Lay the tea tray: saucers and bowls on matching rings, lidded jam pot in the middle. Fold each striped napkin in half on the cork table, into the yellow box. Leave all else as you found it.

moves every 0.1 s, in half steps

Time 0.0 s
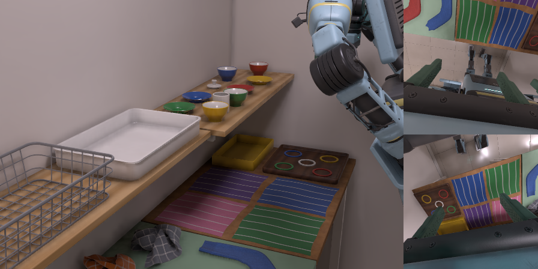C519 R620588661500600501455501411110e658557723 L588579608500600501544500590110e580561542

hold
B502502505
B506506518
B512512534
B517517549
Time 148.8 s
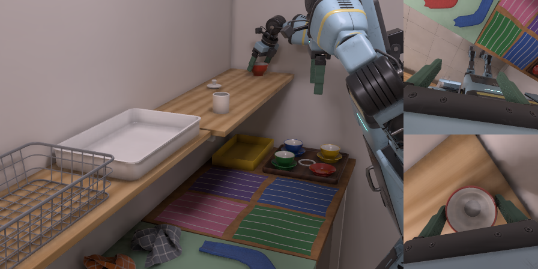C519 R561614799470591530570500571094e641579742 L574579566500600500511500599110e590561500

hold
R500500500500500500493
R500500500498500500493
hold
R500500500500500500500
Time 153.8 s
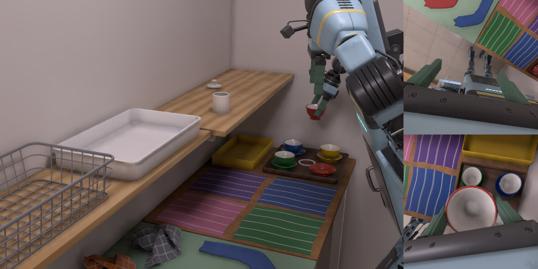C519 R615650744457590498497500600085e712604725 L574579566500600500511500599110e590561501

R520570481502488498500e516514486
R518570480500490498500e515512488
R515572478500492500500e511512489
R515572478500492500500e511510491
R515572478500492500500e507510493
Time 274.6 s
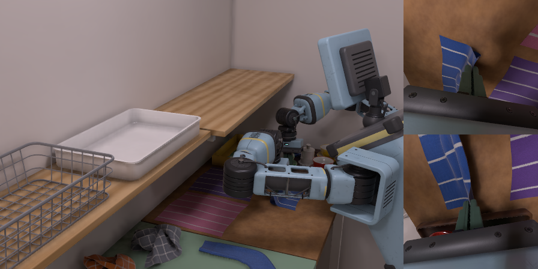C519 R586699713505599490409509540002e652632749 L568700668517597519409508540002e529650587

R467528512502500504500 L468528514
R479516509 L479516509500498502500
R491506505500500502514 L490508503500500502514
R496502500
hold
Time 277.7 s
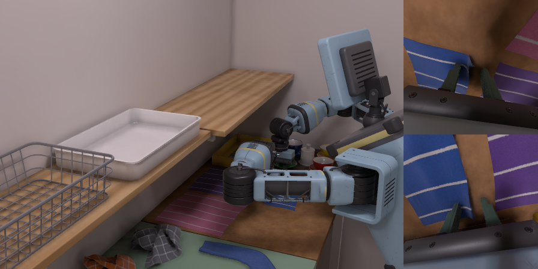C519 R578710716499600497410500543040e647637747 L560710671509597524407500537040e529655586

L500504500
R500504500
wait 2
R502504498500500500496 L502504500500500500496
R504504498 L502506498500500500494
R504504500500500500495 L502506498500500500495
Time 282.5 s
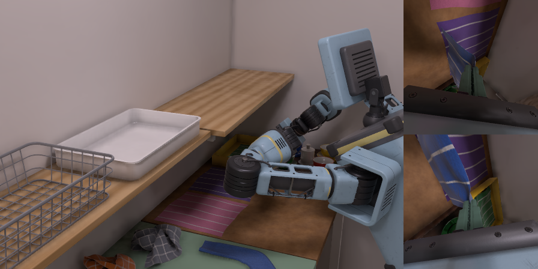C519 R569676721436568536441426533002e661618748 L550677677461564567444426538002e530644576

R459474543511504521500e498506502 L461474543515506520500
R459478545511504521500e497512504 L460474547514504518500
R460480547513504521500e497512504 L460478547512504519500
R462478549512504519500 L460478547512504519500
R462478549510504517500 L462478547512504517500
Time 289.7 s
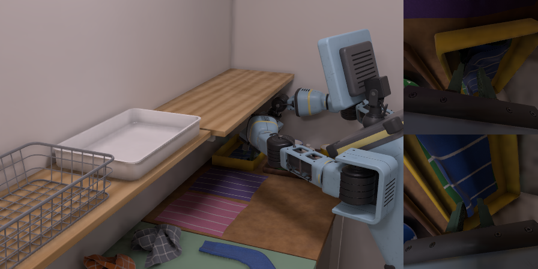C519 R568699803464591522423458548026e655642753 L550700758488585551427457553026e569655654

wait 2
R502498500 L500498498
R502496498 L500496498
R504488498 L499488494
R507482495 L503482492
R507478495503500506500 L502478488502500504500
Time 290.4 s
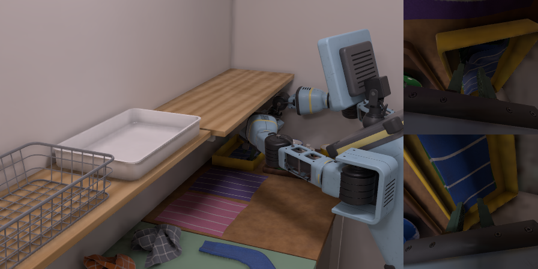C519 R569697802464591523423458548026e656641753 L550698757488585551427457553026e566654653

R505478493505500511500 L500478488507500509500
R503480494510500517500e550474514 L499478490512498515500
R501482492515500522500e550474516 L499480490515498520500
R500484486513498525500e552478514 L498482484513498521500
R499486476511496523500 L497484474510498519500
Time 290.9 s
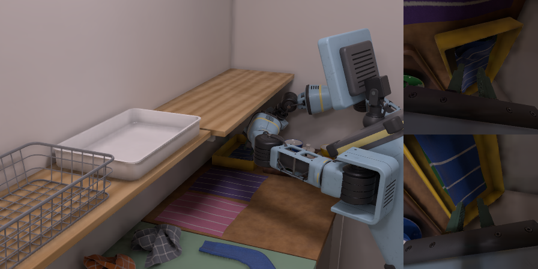C519 R570691800449580531432440542026e669634757 L551692753476577559434442548026e556651644

R495488460508496519500 L495486462508496515500
R494488448504494514500e529492506 L494486450508494513500e460476457
R495490446501494510500e525506507 L494490448503494512500e469480462
R496492454501494508500 L495492456501494508500e476490469
R497496472501496506500 L497496472500496504500e486496482
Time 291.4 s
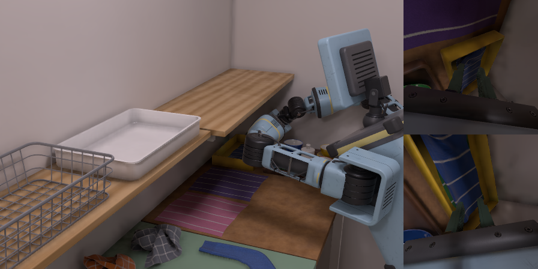C519 R569688787438571532438430536026e677633759 L549690741464570562439432541026e547647634

R497498488 L496498486e493494489
hold
L500500500500500500500
hold
hold
B500501501
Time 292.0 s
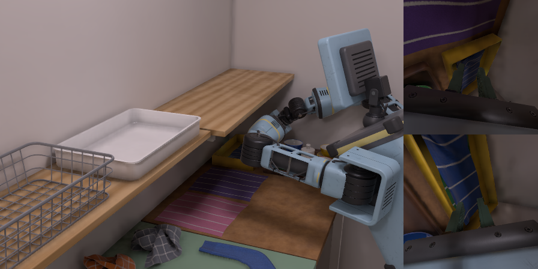C519 R568688786437571532439429535026e677632759 L549689739463569562439432540026e546646632

B500505510
R500500498 B499513526
B498521542
B498525550
B498525548
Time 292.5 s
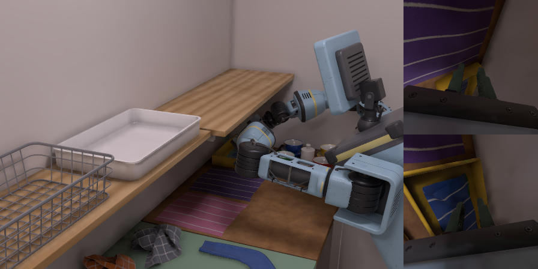C519 R541688763433571523435429527026e657632752 L528689714455569556434432532026e540646612

B499520538
B499511522
hold
hold
hold
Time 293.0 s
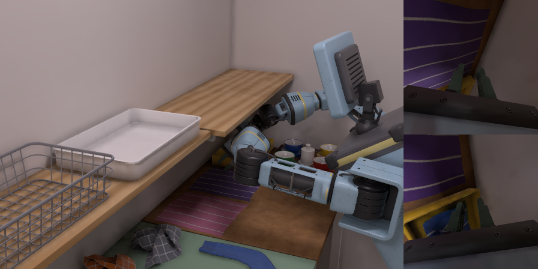C519 R532688753432571520433429523026e643632746 L522689704453570554433432529026e538646598

hold
hold
hold
hold
R501502496500500498516 L500502496500500500516
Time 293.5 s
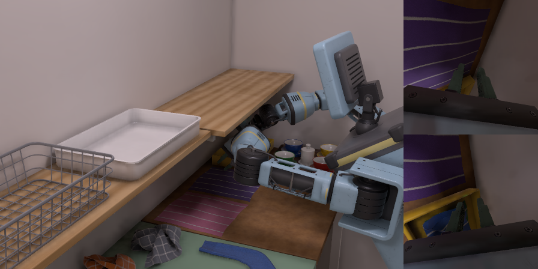C519 R532688753432571520433429523026e644632746 L522689703452569554433432529026e538646598

R503504490498500496500 L497504490498500498500
R509508473495502493500 L491510479493498495500
R517516456493504489500 L488514465489496491500
R518520447490506485500 L487520457489494489500
R518522447490506481500 L486520455486494488500
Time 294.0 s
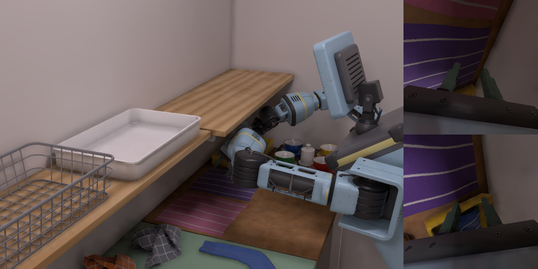C519 R535692742440578517427438530042e642631745 L519693695456577546427439531042e536646594

R515522458487504477500 L494522465484496482500
R510520470487500475500 L499520476483498478500
R508522483486500471500 L504522483483498474500
R506522487486500469500 L506522487482498470500
R505520489484500470500 L505522489482498470500
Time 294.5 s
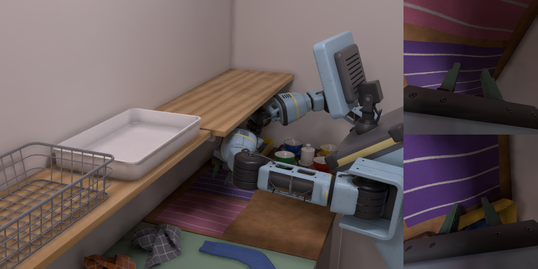C519 R538698736462592506415463537042e634632742 L518699689474591531415463537042e536648595

R503518492484498470500 L507518491484498470500
R503516494486498469500 L505514493484498470500
R503512496486500469500 L505512495484500470500
R504510498486500471500 L506512497486500471500
R504510498487500475500 L506510499489500475500
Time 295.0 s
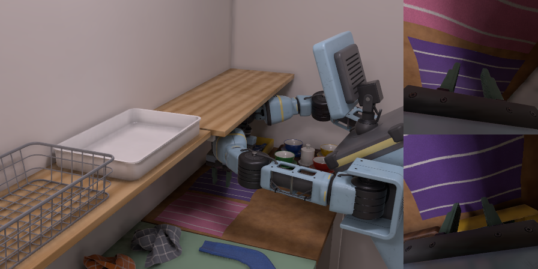C519 R539701734489599492408494540042e622638734 L519702688500598518408493540042e541651604

R502506498492500485500 L504506500492500483500
R500502500497500492500 L502502500495500491500
hold
hold
R500502502 L500502500
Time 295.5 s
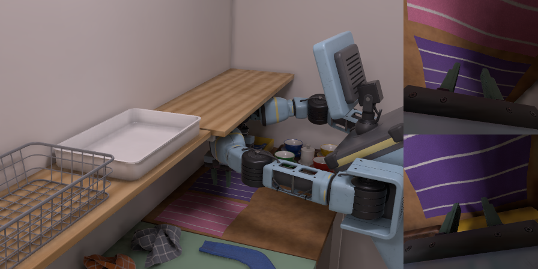C519 R539702734495599489408500540042e617640731 L520703688507599514408500540042e544652608

R502506502500502500500 L498504500500502502500
R504514503502504498500 L497512504498504502500
R505522505502506498500 L495520507496506502500
R505526505502506500500e502504504 L495524507496506502500
R504526503502506500500e502500502 L495524505496506502500
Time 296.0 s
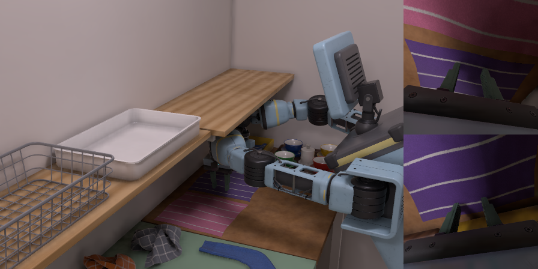C519 R540707735495599490410500544042e618641732 L519707689505599512410500544042e546653612

R502518502 L498520502
R500514500 L500516502
R500512500 L500512500
R500508500 L500508500
R500506500
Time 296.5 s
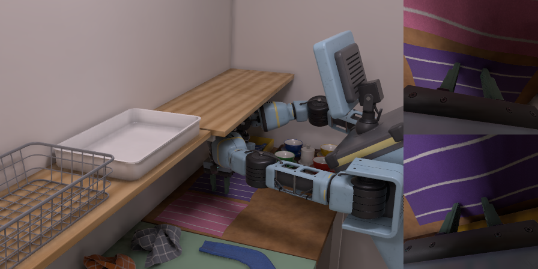C519 R540710735495599491411500545042e618642732 L519710689505599511411499545042e547655613

hold
hold
R500506500500500500495 L500504500500500498495
hold
hold
hold
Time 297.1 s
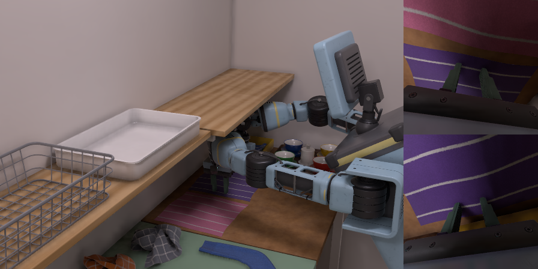C519 R540710735495599491411500545037e618642732 L518710689505599511411499545038e548655613

R500506500500500500495 L500504500500500500495
hold
hold
hold
R498506502500500500495 L502504500498500498495
hold
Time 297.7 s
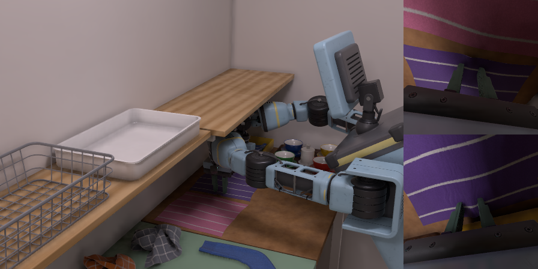C519 R540710735496599491411500545028e617642732 L518710689505599511411499545028e548655613

hold
hold
R500506500500500500495 L500504500500500498495
hold
hold
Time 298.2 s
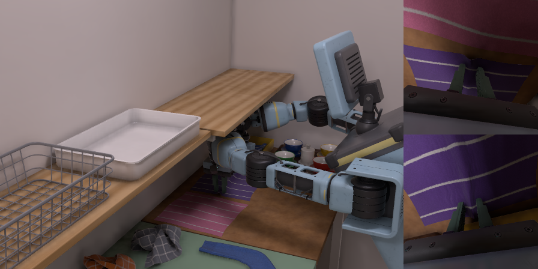C519 R540710735496599491411500545023e617642732 L518710689505599511411499545023e548655614

hold
R500506502500500500495 L500504500500500500495
hold
hold
hold
R498506502500500500495 L502504498500500498495
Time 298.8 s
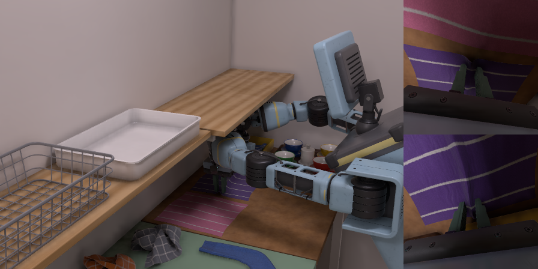C519 R540710735496599491411500545018e618642732 L518710690505599511411499545019e548655613

hold
hold
L500504500
R500506502500500500496 L500504500498498500496
hold
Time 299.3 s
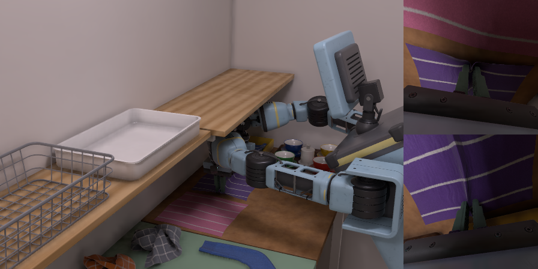C519 R540710735496599490411500545010e617642732 L519710690505599511410499544010e548655613

R500506500500500500497 L500504498500500498497
hold
R500506502500500500497 L498506498498500500497
hold
hold
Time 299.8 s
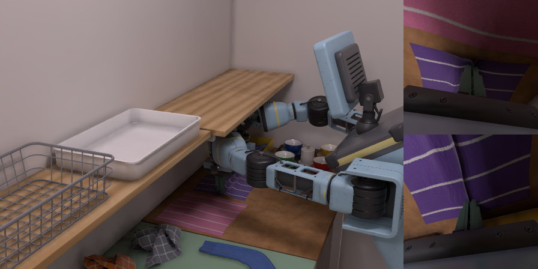C519 R540710735495599490411500545002e618642732 L519710690505599511411500545002e548655614

hold
hold
R500506502502500500504 L498506498500500500504
hold
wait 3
R500504502500500498500 L498504498
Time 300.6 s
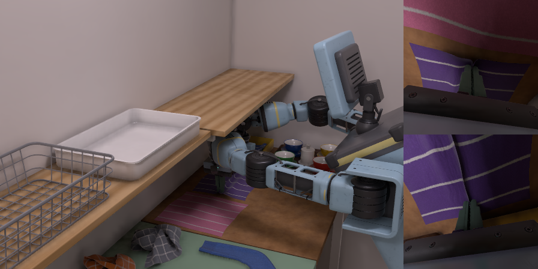C519 R540710735495599491411500545002e618642732 L519710690505599511411499545002e547655613

R500500502 L498500498
R500490502500500500500 L498490498
R500480502502500504500 L498480498502498504500
R502474500505498511500 L500474498508498513500
R502474500510498519500 L500474498510500519500
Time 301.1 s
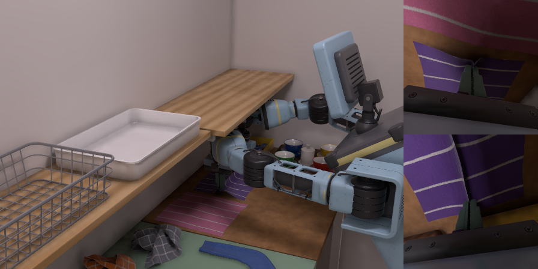C519 R540706735492599493410496544002e620639733 L519707689501599514410494544002e545653609

R502476498513498525500 L500476498513500523500
R502476498513498527500 L500476498515498526500
R502476498512498529500 L501478496516498528500
R501476496512498529500 L501478496515498526500
R504478498513498527500 L502478498515498526500
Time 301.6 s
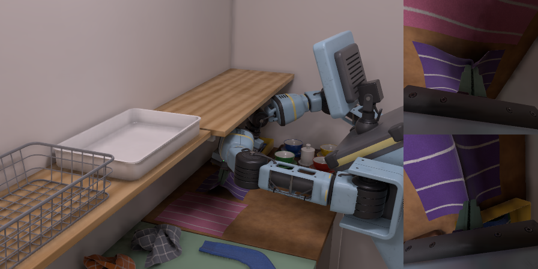C519 R540700734467594504414468540002e633632741 L520700689478593528415468541002e537648597

R502478498513498527500 L502478498515498526500
R501478496513498527500 L502478498515500526500
R501478496513498527500e536502518 L502480498515500526500e493480475
R502474498511498527500 L502474498515498526500
R504470498511498527500 L502466498515498526500
